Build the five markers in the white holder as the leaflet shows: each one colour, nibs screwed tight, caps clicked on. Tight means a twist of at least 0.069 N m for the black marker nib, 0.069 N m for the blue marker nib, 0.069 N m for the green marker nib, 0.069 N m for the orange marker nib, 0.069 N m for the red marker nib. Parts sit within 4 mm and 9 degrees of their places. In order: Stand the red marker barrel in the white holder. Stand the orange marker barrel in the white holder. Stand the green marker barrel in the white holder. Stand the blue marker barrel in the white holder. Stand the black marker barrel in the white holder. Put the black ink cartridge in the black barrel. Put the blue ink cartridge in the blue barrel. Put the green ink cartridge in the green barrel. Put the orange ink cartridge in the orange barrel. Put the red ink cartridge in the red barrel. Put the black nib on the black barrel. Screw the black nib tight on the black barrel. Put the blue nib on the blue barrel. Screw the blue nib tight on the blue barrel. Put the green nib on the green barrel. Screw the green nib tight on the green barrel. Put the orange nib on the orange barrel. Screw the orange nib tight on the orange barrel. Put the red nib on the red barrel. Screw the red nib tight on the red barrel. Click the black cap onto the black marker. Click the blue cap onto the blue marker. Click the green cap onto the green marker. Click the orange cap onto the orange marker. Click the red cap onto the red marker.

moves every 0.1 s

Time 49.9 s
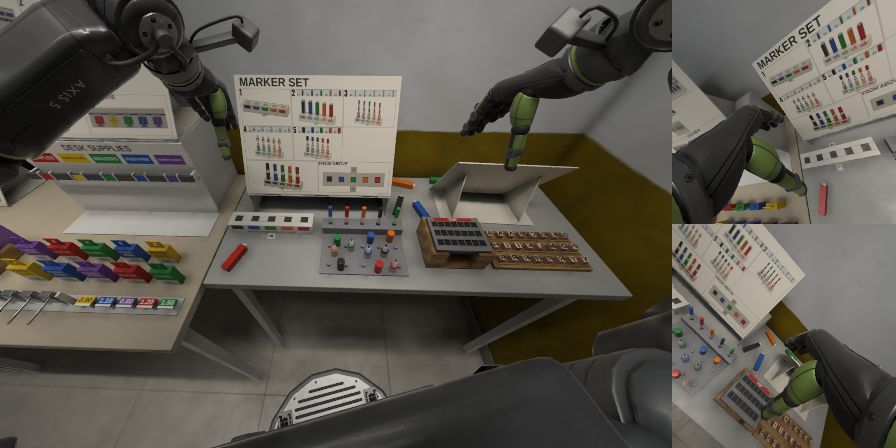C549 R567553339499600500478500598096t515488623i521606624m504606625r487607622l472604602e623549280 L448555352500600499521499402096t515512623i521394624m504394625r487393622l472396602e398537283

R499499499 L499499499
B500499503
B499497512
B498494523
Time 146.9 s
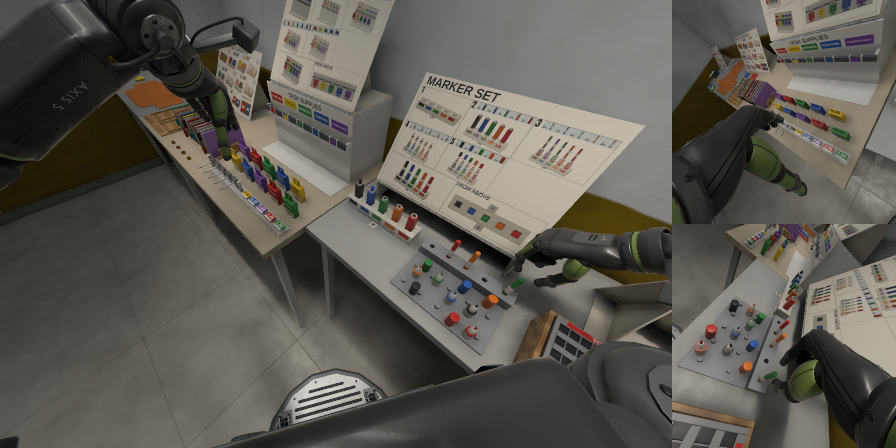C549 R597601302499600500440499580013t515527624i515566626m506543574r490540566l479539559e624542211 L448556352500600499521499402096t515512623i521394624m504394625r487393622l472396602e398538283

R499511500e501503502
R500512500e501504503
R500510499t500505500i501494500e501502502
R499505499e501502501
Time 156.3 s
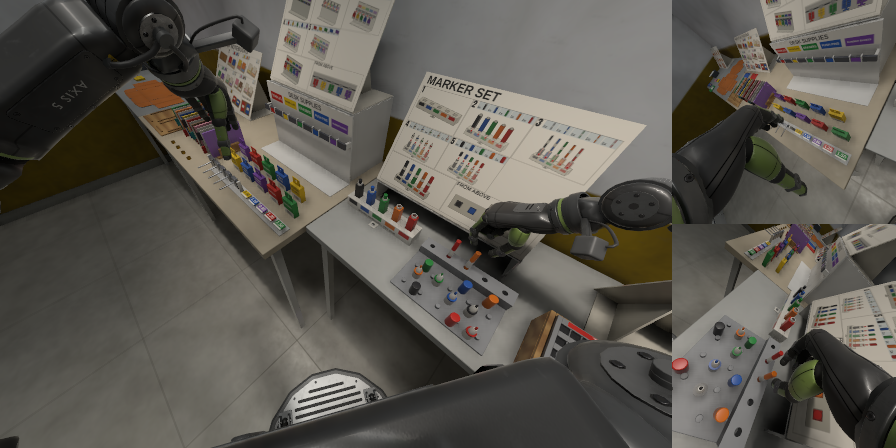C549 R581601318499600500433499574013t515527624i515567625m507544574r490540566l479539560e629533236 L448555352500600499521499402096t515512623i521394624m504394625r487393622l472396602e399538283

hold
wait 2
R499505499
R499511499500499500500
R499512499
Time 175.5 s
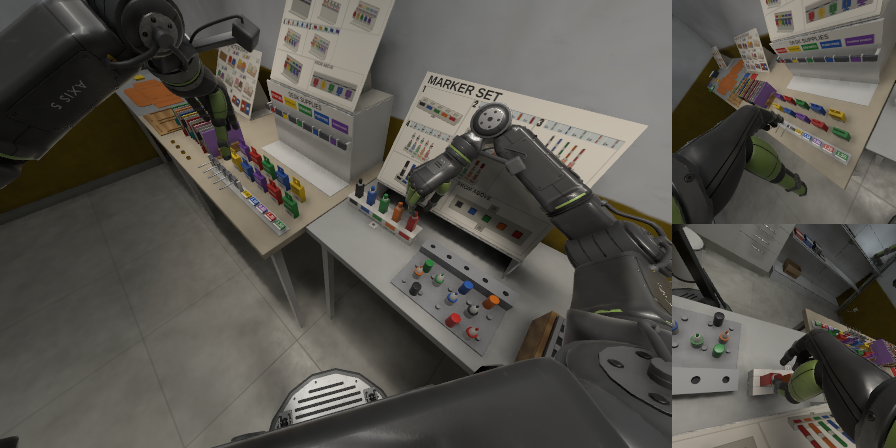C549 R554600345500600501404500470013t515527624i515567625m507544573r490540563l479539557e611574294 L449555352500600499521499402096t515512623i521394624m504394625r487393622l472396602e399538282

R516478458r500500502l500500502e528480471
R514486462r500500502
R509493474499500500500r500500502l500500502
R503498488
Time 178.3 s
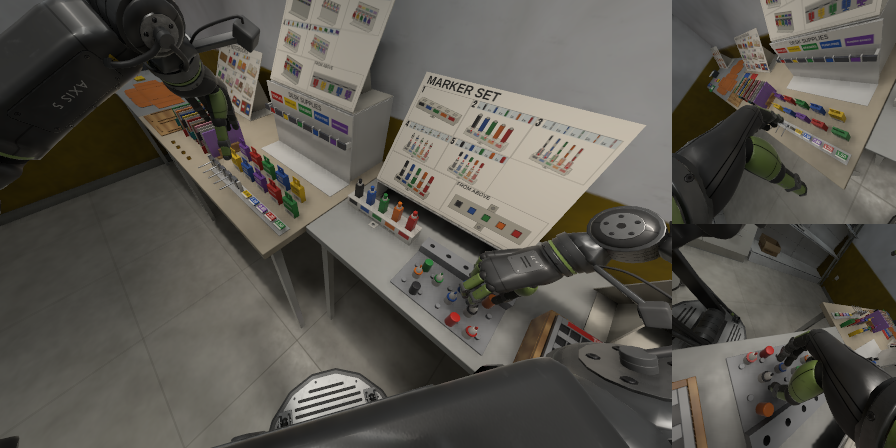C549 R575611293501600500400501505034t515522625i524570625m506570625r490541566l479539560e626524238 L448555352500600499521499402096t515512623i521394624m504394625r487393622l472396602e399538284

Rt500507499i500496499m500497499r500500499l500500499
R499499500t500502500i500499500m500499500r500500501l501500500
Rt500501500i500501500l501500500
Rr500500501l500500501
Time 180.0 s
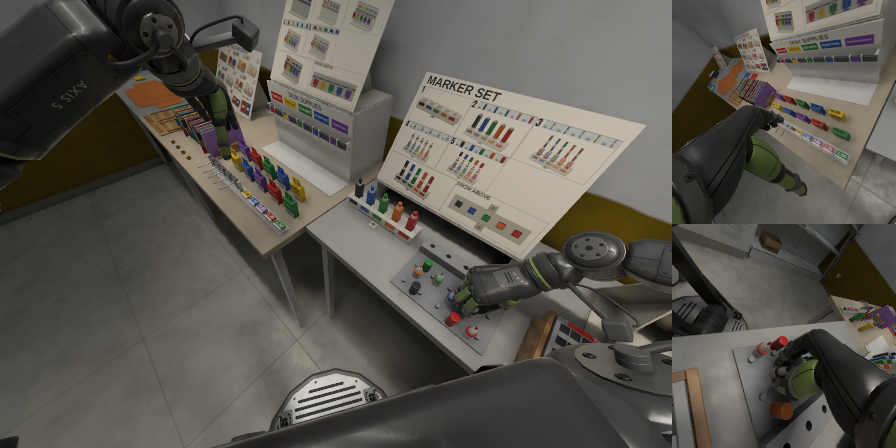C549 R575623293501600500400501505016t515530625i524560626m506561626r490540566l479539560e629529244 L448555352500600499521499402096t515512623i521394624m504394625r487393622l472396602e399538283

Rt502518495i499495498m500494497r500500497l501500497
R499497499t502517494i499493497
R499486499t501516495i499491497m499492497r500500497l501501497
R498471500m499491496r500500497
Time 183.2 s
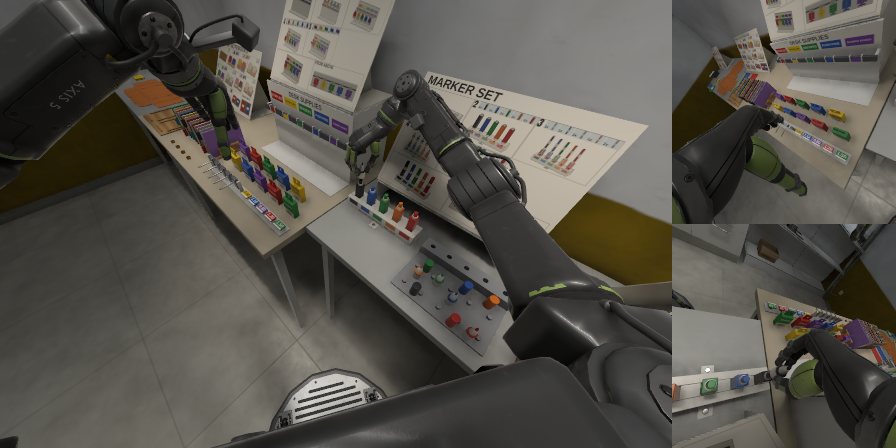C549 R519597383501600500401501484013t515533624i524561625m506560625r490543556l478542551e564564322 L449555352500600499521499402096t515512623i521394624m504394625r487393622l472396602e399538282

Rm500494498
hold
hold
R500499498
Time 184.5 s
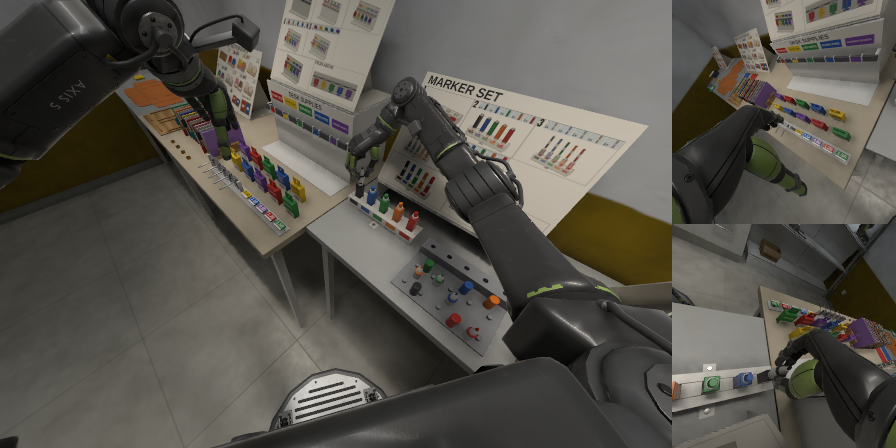C549 R519601383502600499401502483013t515532624i524560625m506560626r490543556l478542551e563565321 L449555352500600499521499402096t515512623i521394624m504394625r487393622l472396602e399538282

R500505499
R500504498
R500503498
hold
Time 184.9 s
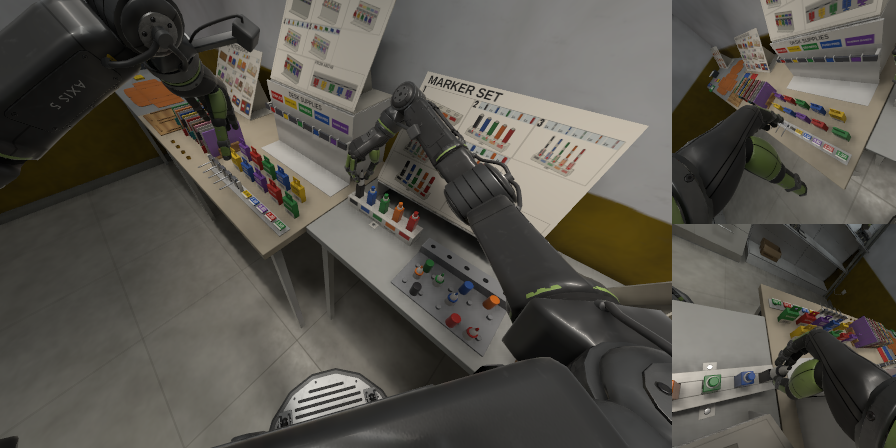C549 R519604383502600500401501483013t515532624i524560625m506560626r490543556l478542551e563566321 L449555352500600499521499402096t515512623i521394624m504394625r487393622l472396602e399538282

R500499498t501513496
Rt501515496i498493498m500493497
hold
hold
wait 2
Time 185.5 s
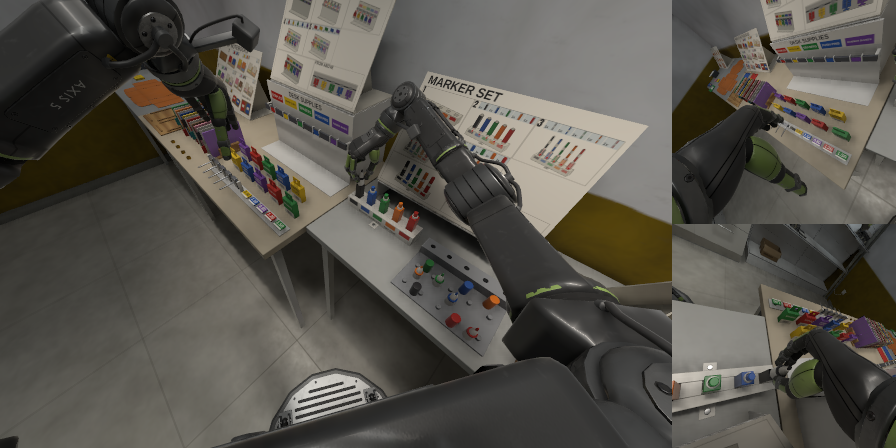C549 R519603383502600500401502483013t515533625i523560625m506560625r490543556l478542551e563566321 L449555352500600499521499402096t515512623i521394624m504394625r487393622l472396602e399538283

R500499499500503500500t501514496
R500499499500514500500t501511496i499495498m500494497
R500500498500528500500
R500500498500540500500t501513496
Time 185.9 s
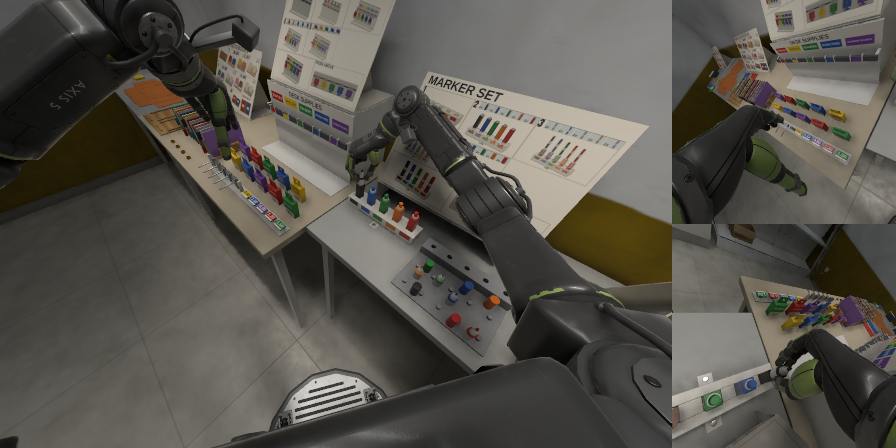C549 R519604383502600499401502513013t515532624i523560625m506560625r490543556l478542551e570572319 L449555352500600499521499402096t515512623i521394624m504394625r487393622l472396602e399538282

R500499498500548500500t502516495i499494498m500493497
R500499498500551500500t502517495i499493498e523521485
R500500499501551501500
R499500499501551501500m499492497
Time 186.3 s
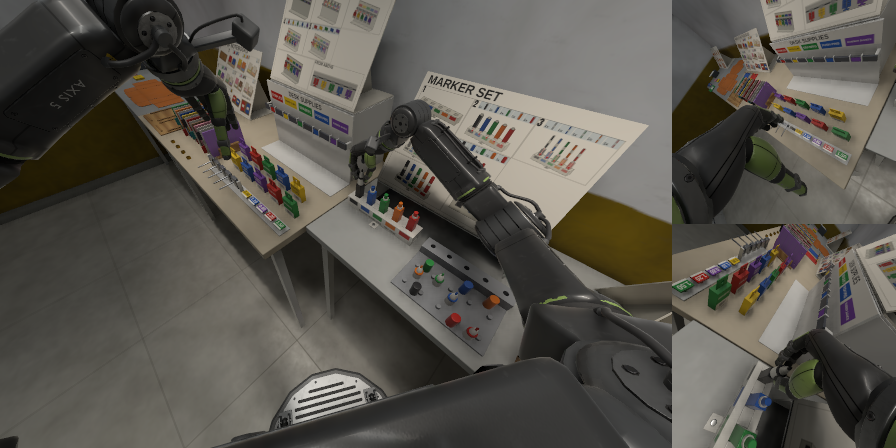C549 R519603383500600499437501578013t515533624i524560625m507561625r490543556l478542551e581581312 L449555352500600499521499402096t515512623i521394624m504394625r487393622l472396602e399537283

R499500499500551500500
R499500499499553500500
R499500499500555500500
R499500499500556500500
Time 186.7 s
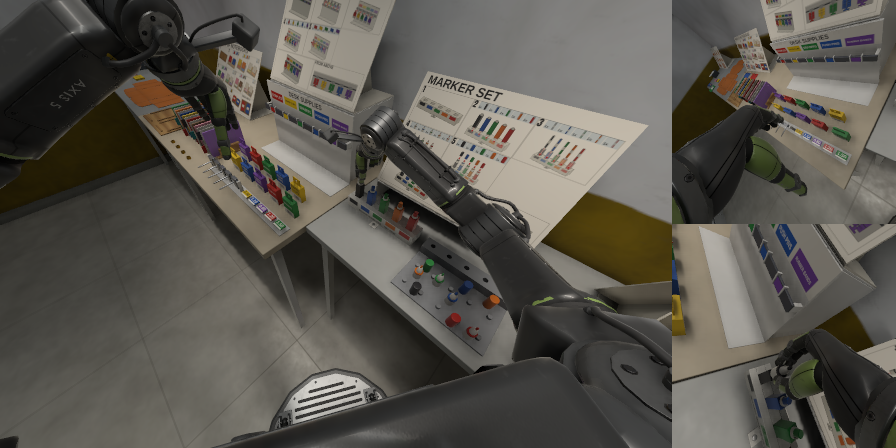C549 R519603383498600500513501599013t515533624i524560625m506561625r490543556l478542551e575583314 L449555352500600499521499402096t515512623i521394624m504394625r487393622l472396602e399537283

R500499499499555500500
R500499499499548499500
R500499499499537499500
R499500498499530499500e475484507
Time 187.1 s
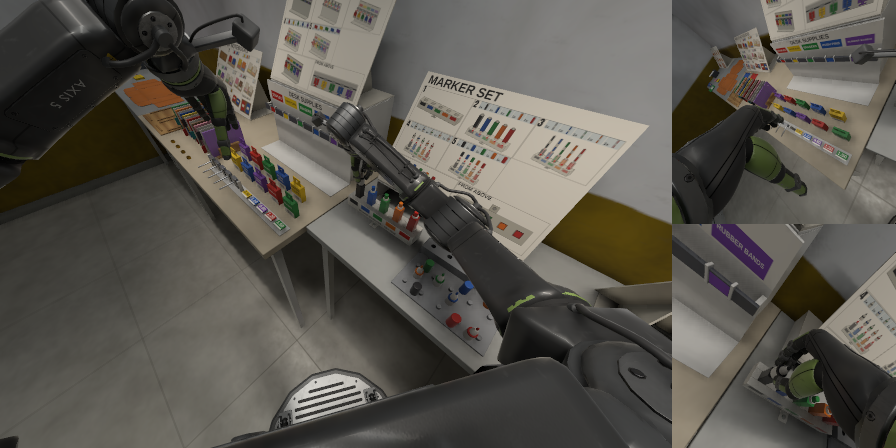C549 R519604383498600500571501570013t515533624i524560625m506561625r490543556l478542551e558582317 L449555352500600499521499402096t515512623i521394624m504394625r487393622l472396602e399538283

R499500498499528499500t502515495e488466511
R500499499500528500500t501507498i499497499m500496499e492455513
R502499499500529500500t500499500i500501500m500501500e487457510
R501499499500515500500t500498500i500503500m500502500e492470506
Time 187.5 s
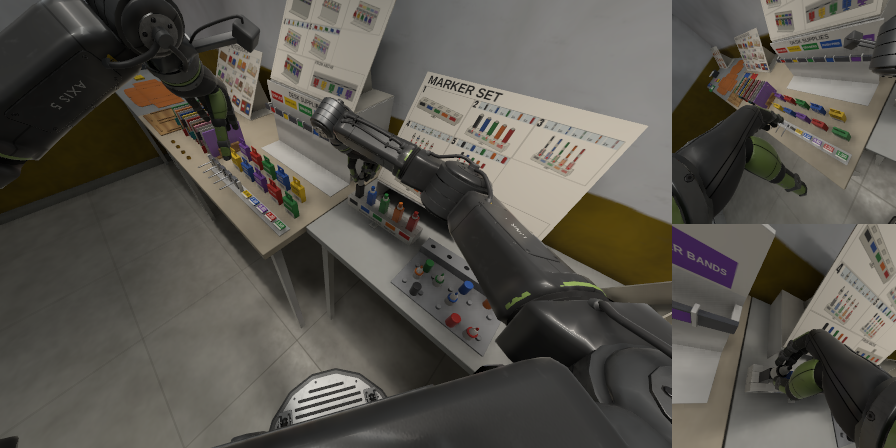C549 R519604383499600501592501539014t515532624i524561625m506561625r490543556l478542551e553565322 L449555352500600499521499402096t515512623i521394624m504394625r487393622l472396602e399538283

R501498499500493499500t500496500i500504500m500504500
R501498499499471499500t500494500i500506500m500506500r500498502l500499502
R501499498499454500500r500499504l501498503
R502499498500445500500r500498507l501498505
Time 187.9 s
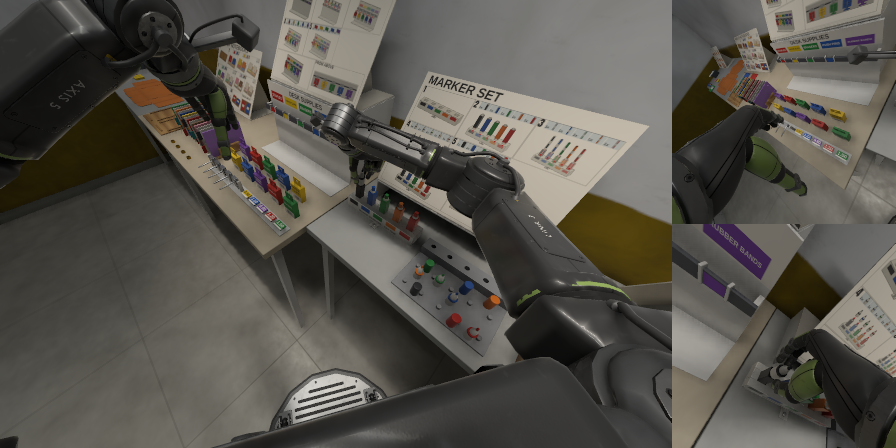C549 R519604383500600500564500577027t514526624i524567625m506568625r490542559l479540553e564563322 L449555352500600499521499402096t515512623i521394624m504394625r487393622l472396602e399538282

R502499498500443500500t501499500l500499503e553499488
R500498499500443501500r500500504
R499498499500443501500m501500500r500500502l500500502
R500498499500447501500r500500502
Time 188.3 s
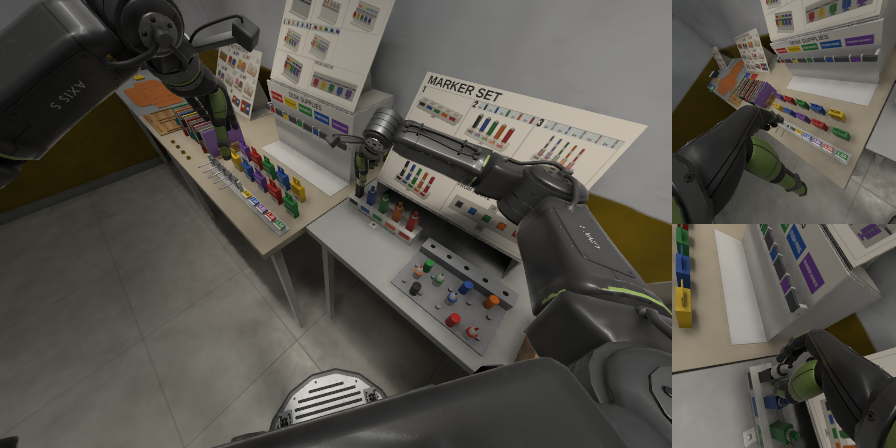C549 R519604382501600499483501599028t515525624i524568625m506568625r490541564l478540557e585563316 L449555352500600499521499402096t515512623i521394624m504394625r487393622l472396602e399538283

R500497500500451501500e520496491
R500497500501455501500r500499501l500500502
R500497500501457501500r500499501
R500498500500459501500
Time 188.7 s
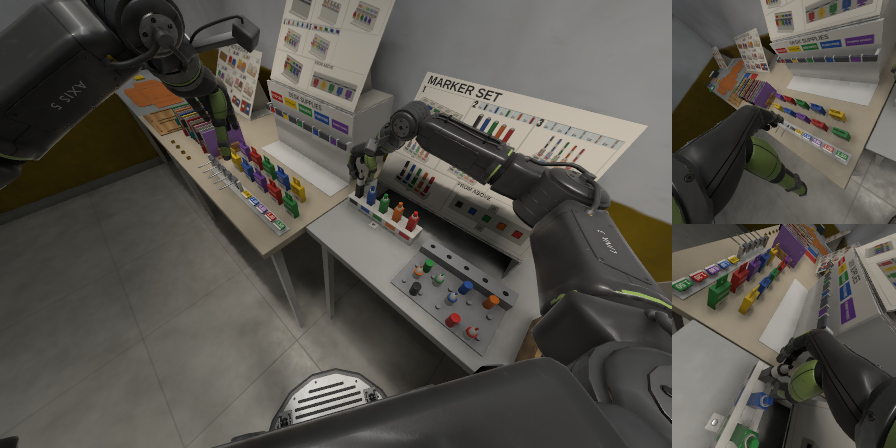C549 R519604383500600499426501567028t515525624i524568625m507568625r490540565l478539559e590563313 L449555352500600499521499402096t515512623i521394624m504394625r487393622l472396602e399538283

R500497501500458501500r500500501
R500498500500456501500
R499499499500455500500t500504500i500497500m500496500
R499498499501460500500t500505500i500496500m500495500
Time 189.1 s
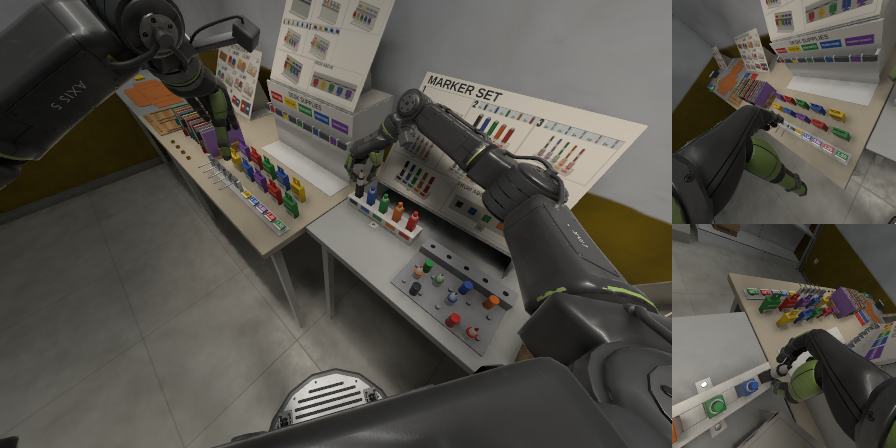C549 R519604383500600499400500508024t515527624i524566625m507566625r490540566l478539559e579564318 L449555352500600499521499402096t515512623i521394624m504394625r487393622l472396602e399538282

R499498498501468500500t500505500i500496500m500495500
R499498498500481500500t500504500i500495500m500494500
R500498498500493500500t500504500i500496500m500495500
Rt499500500i500495500m500499500
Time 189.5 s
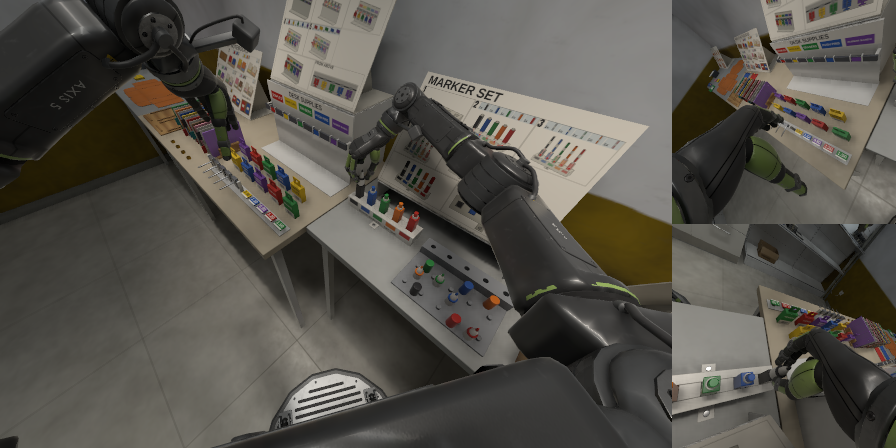C549 R519604383500600499401500484016t515530625i524562625m507561626r490540566l478540559e568561321 L449555352500600499521499402096t515512623i521394624m504394625r487393622l472396602e399538282

Ri500495500
R500499499t500504499i500499500m499497499
Rt501512497i499498499m499494498r500500498l501500499
Rr500500497l501500497
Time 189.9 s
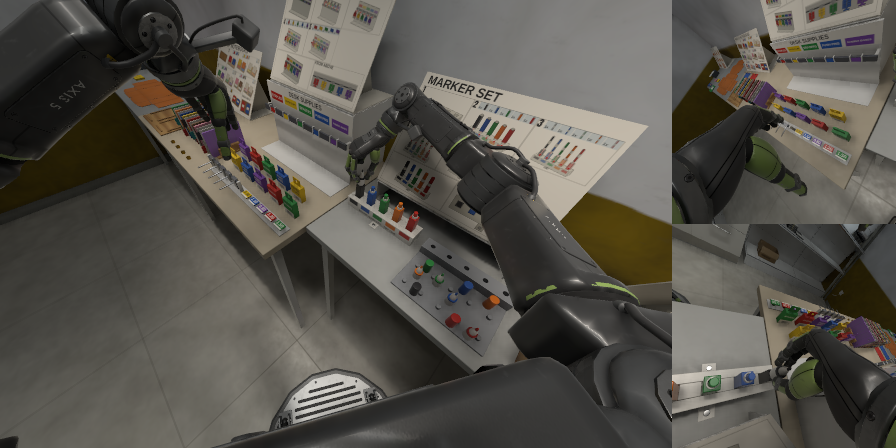C549 R519604383500600499401500484014t515531624i524560626m506560626r490540565l479540559e568561321 L449555352500600499521499402096t515512623i521394624m504394625r487393622l472396602e399538282

Rt501512496i499496498m500494497
Rt501512497i499495498m500493497r500500497
R500499498501505500500i499494498r500500497l501500498
R500499498501518500500l501501498e525505495
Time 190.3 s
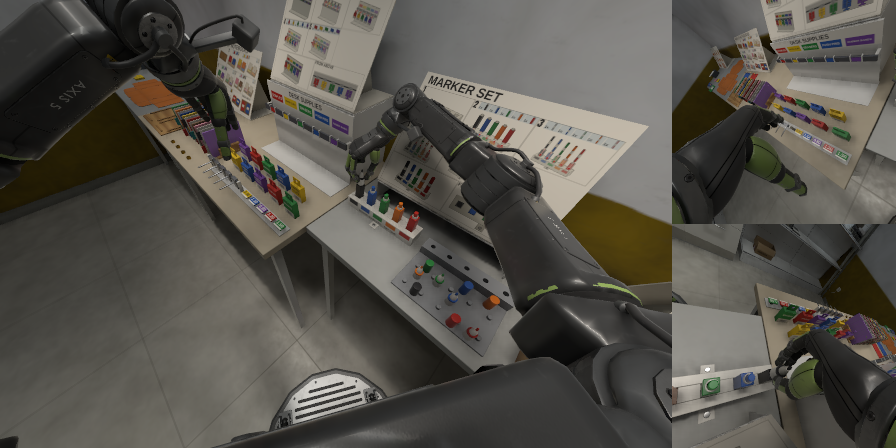C549 R519604383500600500400500491013t515532624i524560625m506560626r490540561l479540555e570562321 L449555352500600499521499402096t515512623i521394624m504394625r487393622l472396602e399538282

R501499498500531500500t501513496r500500497l500501498
R501499498500539500500t501514496i499494498m500492497l500500498
R500499498500544500500t501516495i499493498r500500497l500500498
R499499498500544501500m500491497l500501498
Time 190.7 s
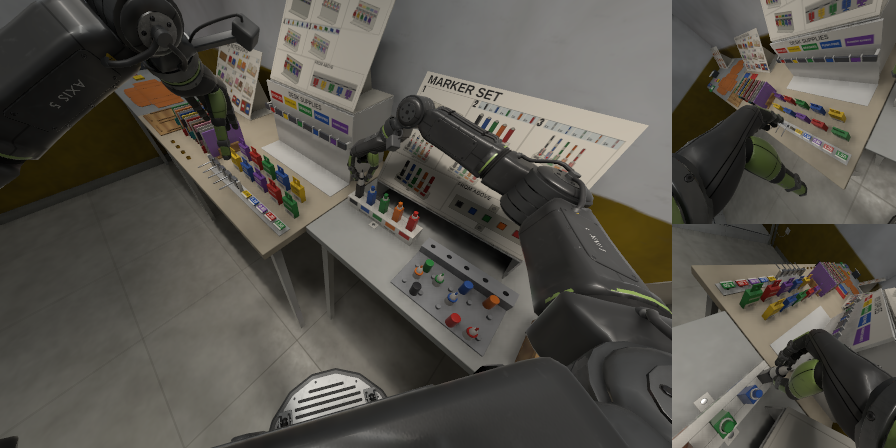C549 R519603383500600500413500549013t515532624i524560625m507561626r491540558l479540553e586563315 L449555352500600499521499402096t515512623i521394624m504394625r487393622l472396602e399537283

R499499498500543501500m499491496r500501498l500501498
R499499498500543500500
R499499499500544500500
R499499499500544500500t502516495r499501499l500501499
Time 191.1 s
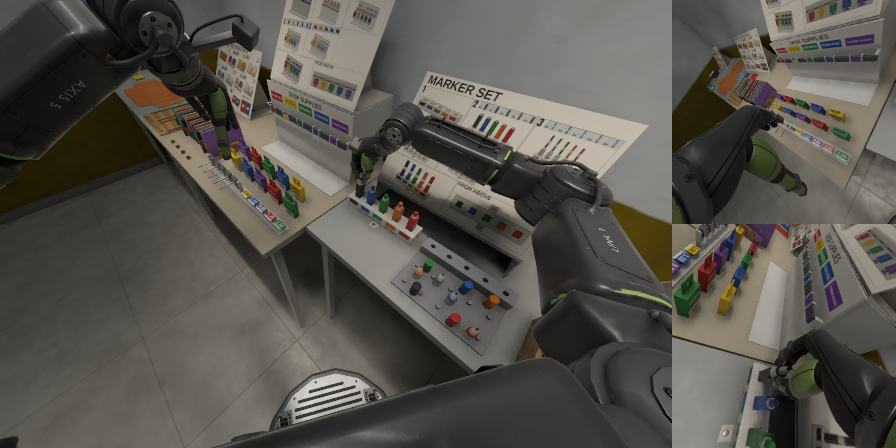C549 R519604383500600500460500592013t515532624i524560625m506560625r491541557l479541551e590562313 L449555352500600499521499402096t515512623i521394624m504394625r487393622l472396602e399537283

R499499499500548500500
R499499499500553500500
R499499499500555500500r500502499
R499499499500555499500e451498516
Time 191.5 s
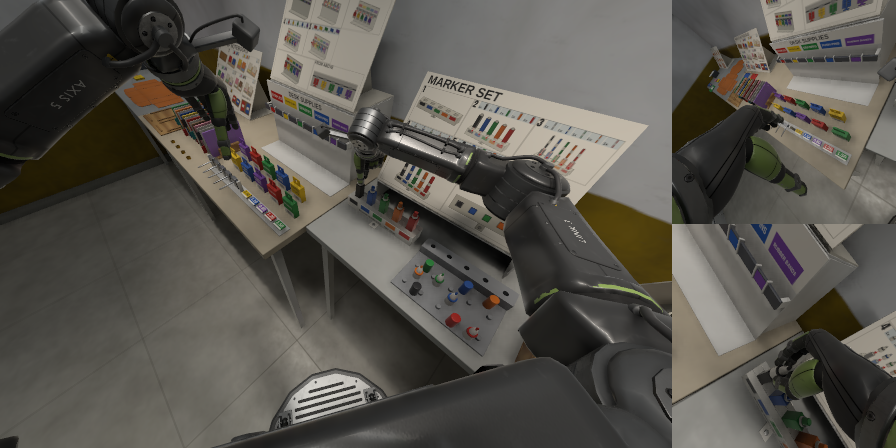C549 R519604383499600500537500593013t515532624i524560625m506560625r490543556l478542551e579562318 L449555352500600499521499402096t515512623i521394624m504394625r487393622l472396602e399538283

R499499499500556499500
R499499499500555499500t501513496i498494498m500493497
R499499498499547500500t501506499i499497499m500497499
R500499498499535500500t500499500i500501500m500501500
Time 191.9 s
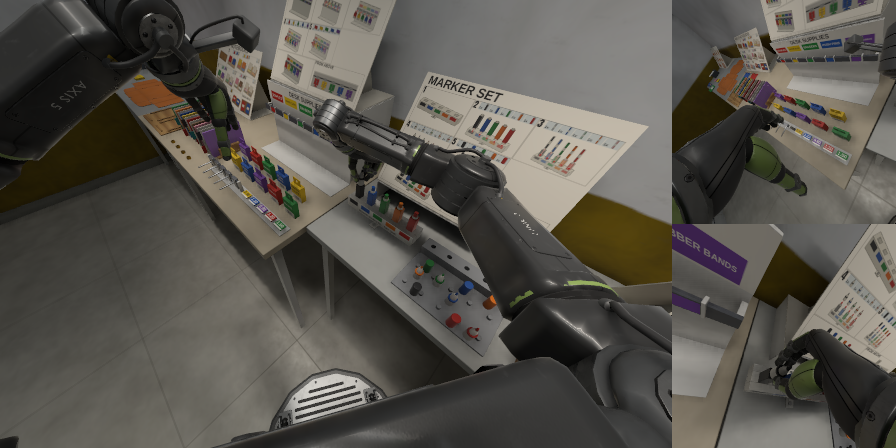C549 R519604383499600501588500548013t515532625i524560625m506560626r490543556l478542550e557562322 L449556352500600499521499402096t515512623i521394624m504394625r487393622l472396602e399538282

R500499498500512499500t500497500i501503500m500503500
R501499498500488499500t500496500i500505500m500504500e511498500
R502499499499467500500t500494500i500507500m500507500r500500503l500498503
R502499499499452501500t500496500i500505500m500505500r500498506l500499503
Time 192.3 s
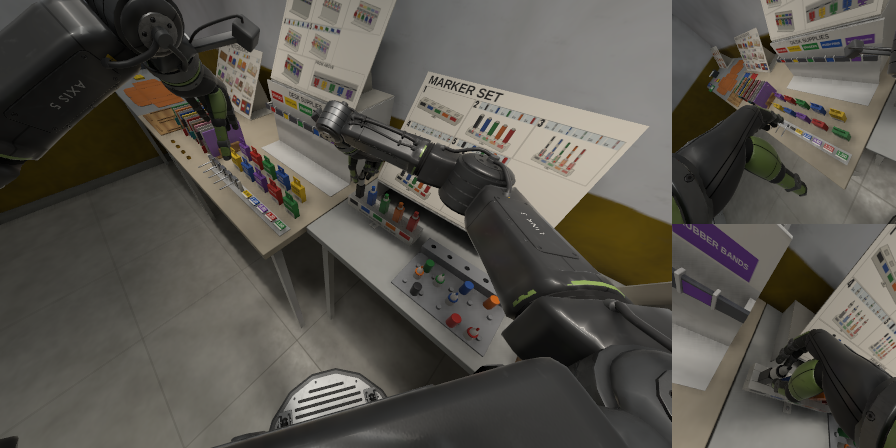C549 R519604383500600500576500565026t515526625i524567625m506567626r490543557l478541552e560562322 L449555352500600499521499402096t515512623i521394624m504394625r487393622l472396602e399538282

R501500498500445500500r500499504l501498506e553500491
R501499498500443500500r500498505l500499503
R500499498499443500500r500500503
R500499498499443501500r500500502l500500502e538501485
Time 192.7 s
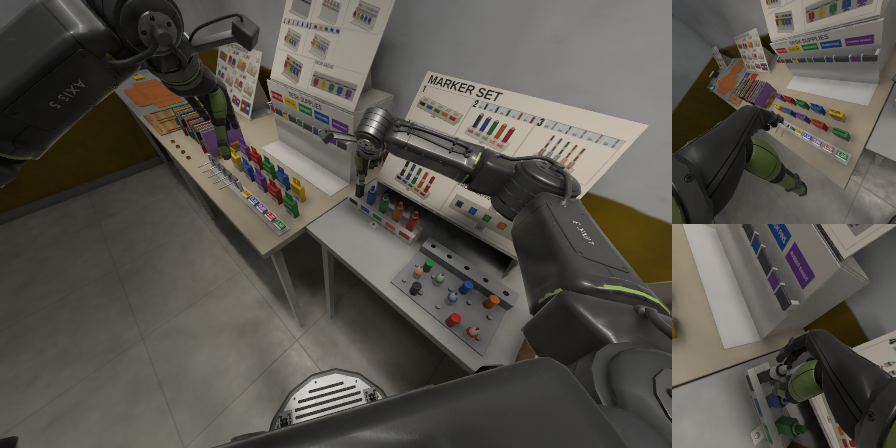C549 R519604383501600499500501600028t515525625i524568625m506568626r490541563l478540556e582562317 L449555352500600499521499402096t515512623i521394624m504394625r487393622l472396602e399537283

R500499499500447501500r500500502e530496487
R500497500501453502500
R500498500500456501500r500500502l500500502
R500498500500457501500r500499501
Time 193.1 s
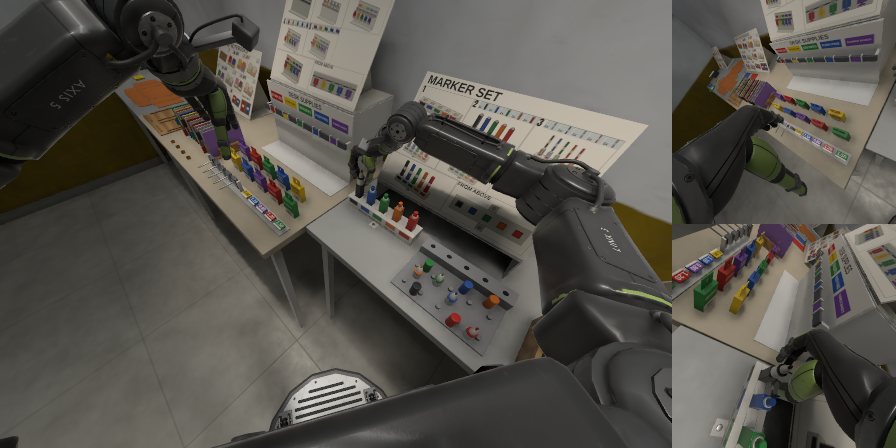C549 R519604383501600499434501575028t515525625i524568625m506568626r490541565l478540558e590561313 L449555352500600499521499402096t515512623i521394624m504394625r487393622l472396602e399538283

R500498500500458501500r500499501
R500498500500458501500r500499501l501499501
R499498500500456501500
R499498499500456500500t500506500i499495500m500494500
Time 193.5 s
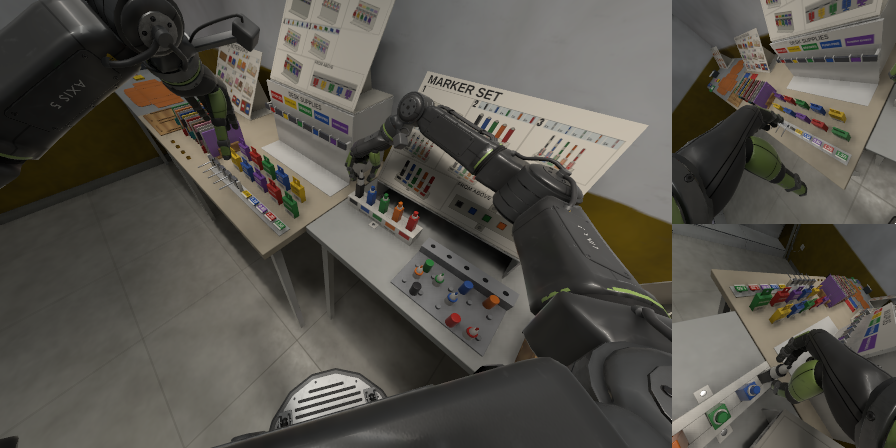C549 R519604383500600499402500521028t515525625i524568625m506568626r490540566l479539560e583563316 L449555352500600499521499402096t515512623i521394624m504394625r487393622l472396602e399537283

R499498499501461500500
R499498498501470500500t500506500i500495500m500494500
R499499498500484500500t500505500i500495500m500494500
R500499498500494500500t500505500i500495500m500494500
